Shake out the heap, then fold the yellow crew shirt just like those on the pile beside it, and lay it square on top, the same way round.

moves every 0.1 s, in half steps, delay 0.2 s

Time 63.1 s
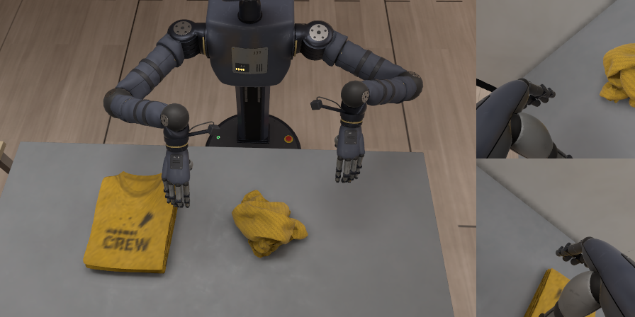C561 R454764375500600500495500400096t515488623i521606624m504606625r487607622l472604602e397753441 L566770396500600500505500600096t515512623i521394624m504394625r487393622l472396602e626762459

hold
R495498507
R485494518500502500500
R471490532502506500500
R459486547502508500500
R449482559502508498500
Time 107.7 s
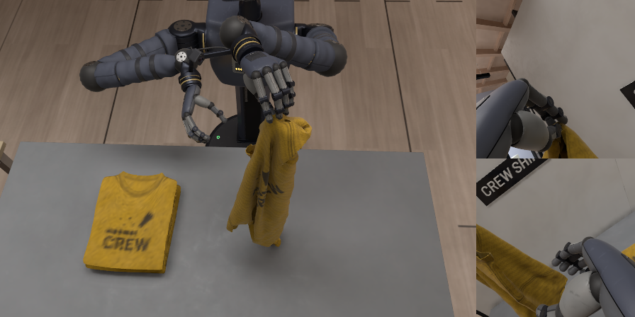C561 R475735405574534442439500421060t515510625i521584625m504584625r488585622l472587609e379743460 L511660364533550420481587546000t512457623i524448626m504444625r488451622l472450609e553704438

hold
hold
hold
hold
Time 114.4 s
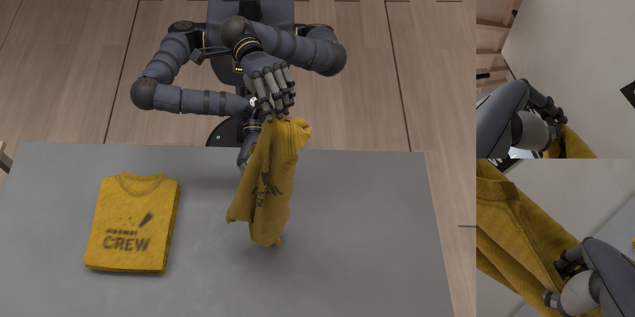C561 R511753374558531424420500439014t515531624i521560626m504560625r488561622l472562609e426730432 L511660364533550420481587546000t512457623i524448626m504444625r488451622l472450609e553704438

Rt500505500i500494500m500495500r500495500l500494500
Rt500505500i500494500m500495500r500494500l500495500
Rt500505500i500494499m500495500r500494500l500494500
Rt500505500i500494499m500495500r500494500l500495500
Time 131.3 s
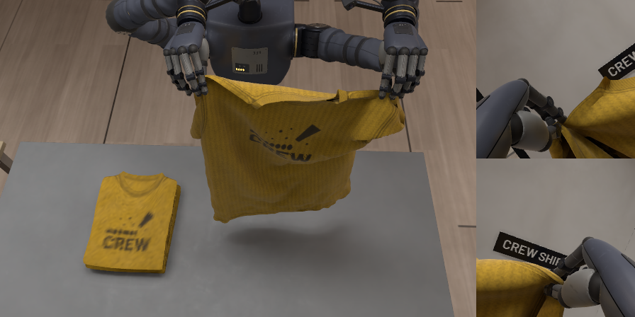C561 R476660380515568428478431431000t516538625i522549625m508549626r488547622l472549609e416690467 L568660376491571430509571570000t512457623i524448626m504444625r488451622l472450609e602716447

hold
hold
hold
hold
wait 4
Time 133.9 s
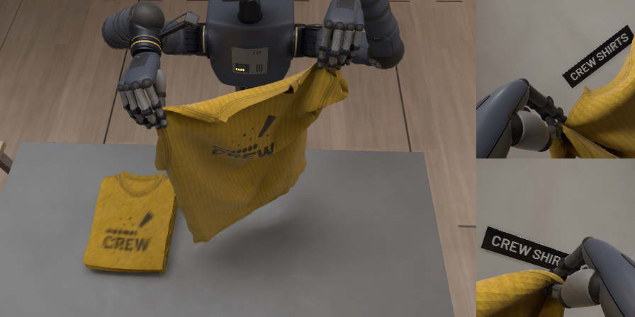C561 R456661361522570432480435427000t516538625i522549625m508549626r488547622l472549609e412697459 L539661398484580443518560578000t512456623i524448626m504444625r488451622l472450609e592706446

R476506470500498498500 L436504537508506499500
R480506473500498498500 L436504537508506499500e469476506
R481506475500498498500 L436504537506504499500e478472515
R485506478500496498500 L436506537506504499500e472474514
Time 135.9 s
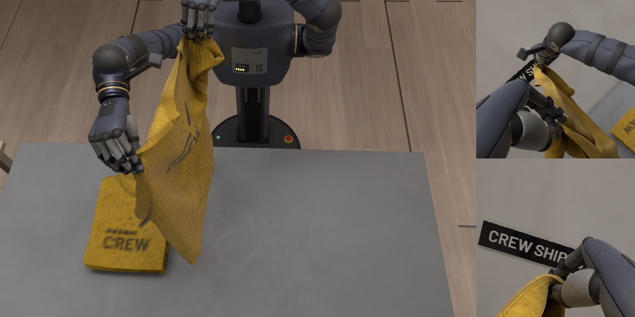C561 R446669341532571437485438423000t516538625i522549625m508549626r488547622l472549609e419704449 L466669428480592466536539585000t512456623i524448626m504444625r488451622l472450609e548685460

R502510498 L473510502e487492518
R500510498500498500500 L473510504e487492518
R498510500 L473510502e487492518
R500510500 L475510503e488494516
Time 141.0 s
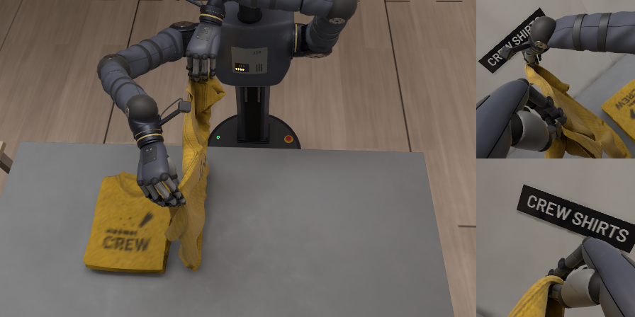C561 R462709340538577448499444417000t516539625i522549625m508549626r488547622l472549609e403721445 L467709429488595471524532592000t512456623i524448626m504444625r488451622l472450609e560682464

R561558499504492503500 L559558498507478497500
R561558497502492502500e523510483 L561558499507476497500e528502504
R563558495501492504500 L563558497506474499500e525502506
R565558497503492505500 L563556497506474499500e522504501
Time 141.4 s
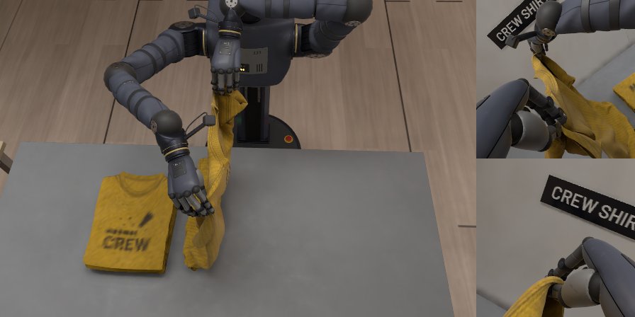C561 R476723339539579453506447415000t516539625i523549625m508549626r488547622l472549609e408725441 L481723428493596473512528595000t512456623i524448626m504444625r488451622l472450609e569684463

R563556499503492505500 L561556497507474497500e518504499
R559554496501492504500 L557554496507474497500e516506498
R555554496502492502500 L555552498506476499500e517508496
R555552498502494502500 L555552500506476499500e517508494
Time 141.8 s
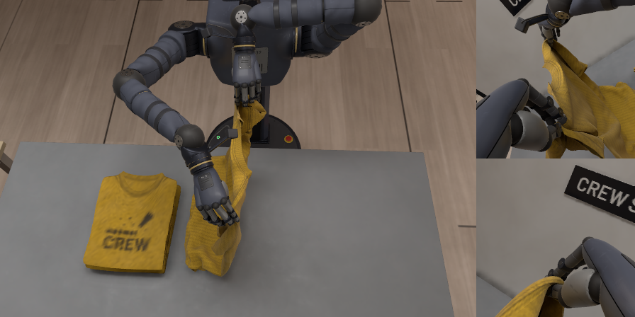C561 R491736339539581457513449415000t516539625i523550625m508549626r488547622l472549609e414728437 L495736428499597476493524597000t512456622i524448626m504444625r488451622l472450609e574684463

R555550498501494504500 L555550500508476499500e515508494
R555548498501494504500 L555550498508476499500
R555550496502494502500 L553550497506476499500
R555550496502494502500 L553550497504476499500
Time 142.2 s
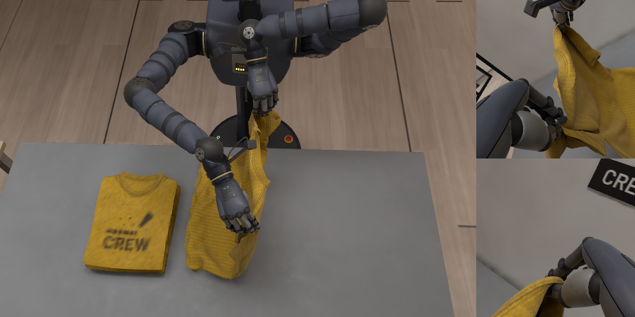C561 R503748338539583460519450415000t516539625i523550625m508549626r488547622l472549609e422732433 L507747427504598482475519595000t512456622i524448626m504444625r488451622l472450609e578686462

R553552497501496504500 L553550497504476499500
R555550498499496504500 L555550498502478500500
R557550498499496504500 L555550498500478500500
R555548500501498504500 L555550498502476500500e513512492
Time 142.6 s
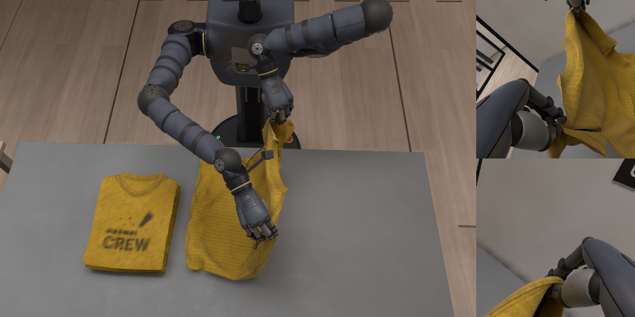C561 R515759337539585463524452415000t516539625i523550625m508549626r488547622l472549609e431737430 L520759427507599486458515589000t512456622i524448626m504444625r488451622l472450609e582689460

R549546499502498502500 L549546499502478500500
R541538498500496502500 L540538500500482500500
R533528499500498502500 L530528500500488498500
R522518501 L520520499500492498500
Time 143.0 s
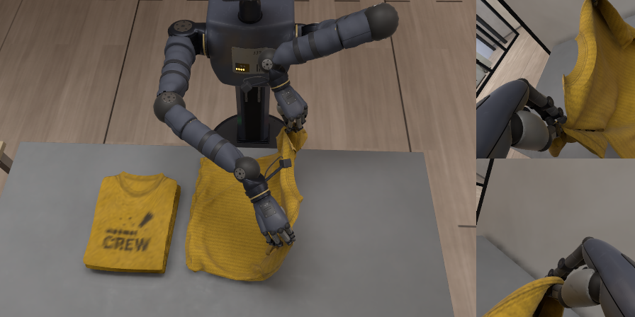C561 R527770336537586465527454416000t516539625i523550625m508549626r488547622l472549609e442742427 L532770426508599489443514581000t512456622i524448626m504444625r488451622l472450609e586692458

R510510501 L510510501
L502502502500498500500
hold
hold
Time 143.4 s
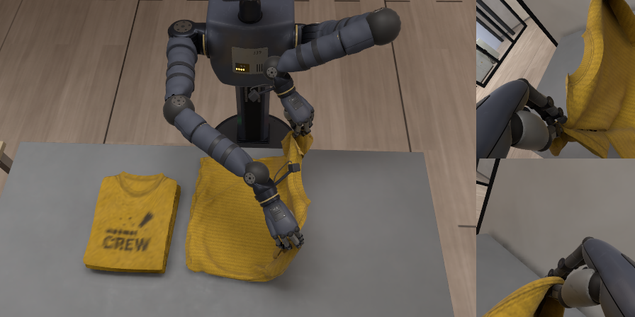C561 R532775336537586465528454416000t516539625i523550625m508549626r488547622l472549609e447745427 L537775426509599489438514577000t512456622i524448626m504444625r488451622l472450609e587694456

hold
hold
hold
hold
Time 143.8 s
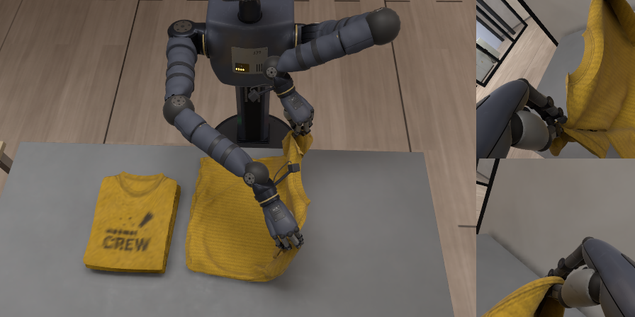C561 R532775336537586465528454416000t516539625i523550625m508549626r488547622l472549609e447745427 L537775426509599489437514577000t512456622i524448626m504444625r488451622l472450609e587694456

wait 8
R500500500500498502500
hold
R500498500500500500500
hold
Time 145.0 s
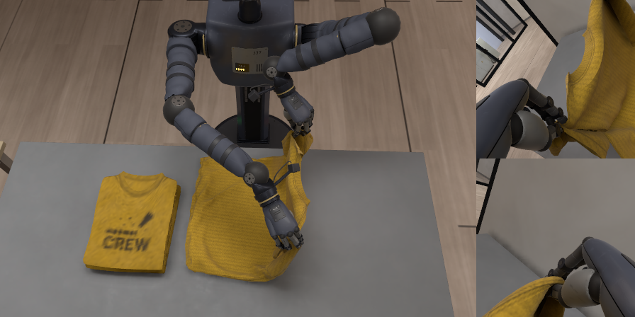C561 R532775336537586465529454416000t516539625i523550625m508549626r488547622l472549609e447745427 L537775426509599489437514577000t512456622i524448626m504444625r488451622l472450609e587694456

hold
hold
hold
R500500502
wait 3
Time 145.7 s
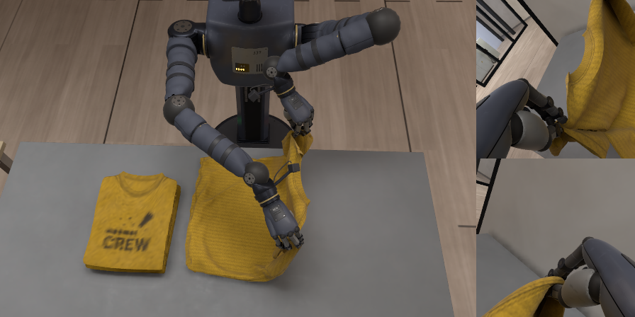C561 R532775336537586465529454416000t516539625i523550625m508549626r488547622l472549609e447745427 L537775426509599489437514577000t512456622i524448626m504444625r488451622l472450609e587694456

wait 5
R498500500 B500500501
R496500499 L498500498 B500500502
R496500499 B500500503
R496498499 L498500500 B500500505
R494498499500502500500 L496498499500502500500 B500500506
R490498501 L494498499 B500500507
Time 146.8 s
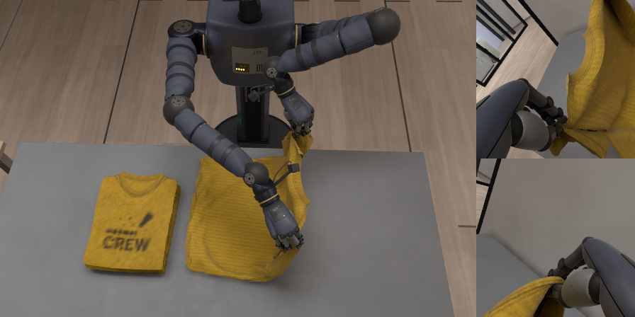C561 R532775336537586465529454416000t516539625i523550625m508549626r488547622l472549609e447745427 L537775426510599489437514576000t512456622i524448626m504444625r488451622l472450609e587694456

R486500500500502500500 L492500499500502500500 B500500508
R482500497 L490500497500502500500 B500500509
R480500495502504500500 L488498496500504500500 B500500510
R478500497 L488498496 B500500511
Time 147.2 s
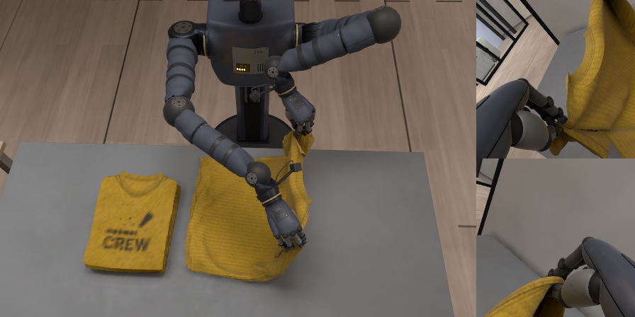C561 R534775337537586465530454416000t516539625i523550625m508549626r488547622l472549609e447745426 L538775426510599490436514576000t512456622i524448626m504444625r488451622l472450609e588694457

R476500499500504500500 L488500496500504500500 B500500512
R472498496500504500500 L486500496500504500500 B500500513
R469498494500504500500 L482500495500504500500 B500500515
R466500495500506500500 L481500493500506500500 B500500515
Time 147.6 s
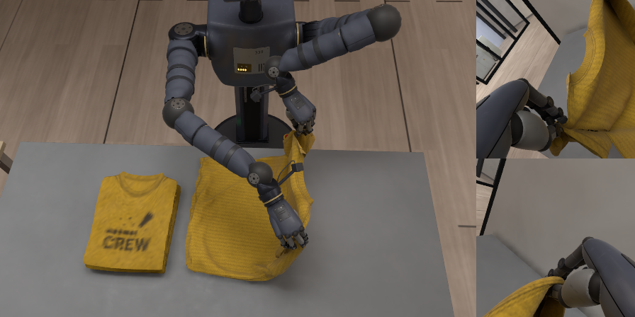C561 R536775337537586466530454416000t516539625i523550625m508549626r488547622l472549609e447744424 L538775426510599490436514575000t512456622i524448626m504444625r488451622l472450609e588694459

R464500495500506500500 L481500493500506500500 B500500516
R460500494500506500500 L481498493500506502500 B500500517
R459500492500506502500 L479498493500506502500 B500500518
R459500492500506502500 L479500493500506500500 B500500518
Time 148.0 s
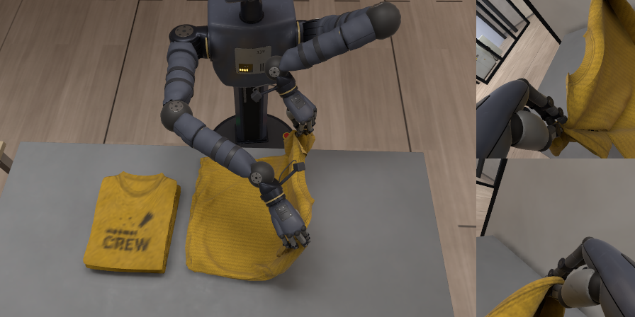C561 R537775337538586466531454417000t516539625i523550625m508549626r488547622l472549609e446744421 L539775427510599490435514575000t512456622i524448626m504444625r488451622l472450609e588694462

R456498494500506500500 L477500493500508500500 B500500519
R452498493500508500500 L475500490500508500500 B500500520
R451498491500508500500 L475500490498508500500e478496495 B500500521
R451500491500506500500 L475500490498508500500 B500500521
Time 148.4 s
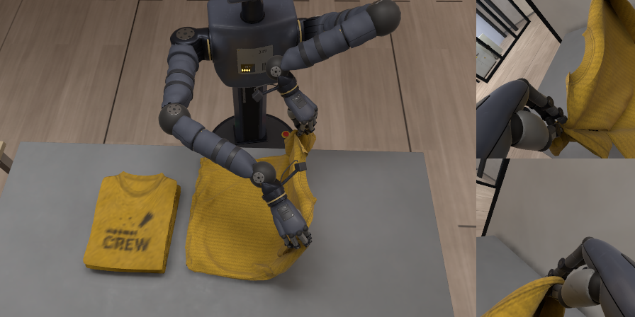C561 R538775337538586467531454417000t516539625i523550625m508549626r488547622l472549609e445744418 L540775427509599490435514575000t512456622i524448626m504444625r488451622l472450609e589694465

R449500493500508500500 L473498492500508500500 B500500522
R445498490500508500500 L471498492500508500500 B500500522
R445498490500508500500 L471500490500508500500 B500500523
R443500490500508500500 L471500488500508500500 B500500523
